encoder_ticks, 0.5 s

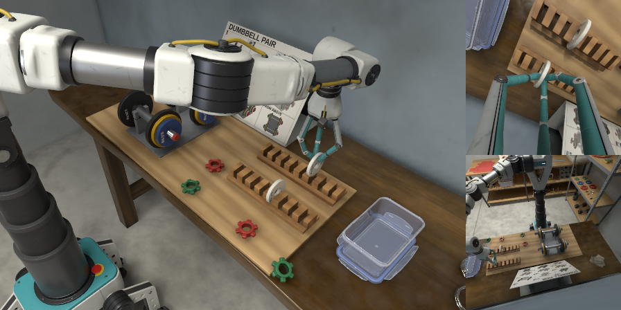R joints 83 54 -99 49 -84 75 85, 624 -503 124, 1 0 -100, 1 100 0, 4, tips 0 -13 199, 5 4 198, -3 4 199. Torso joints 406. Base. Camera -70 -881 797, 53 53 -66, 71 -71 0
2995,2666,918,2608,1098,2898,3016,4,0,-13,199,5,4,198,-3,4,199,406,0,0,2048

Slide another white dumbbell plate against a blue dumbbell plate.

3014,2648,912,2843,1039,2898,3275,2,0,0,194,-8,-4,192,11,-6,192,406,0,0,2048
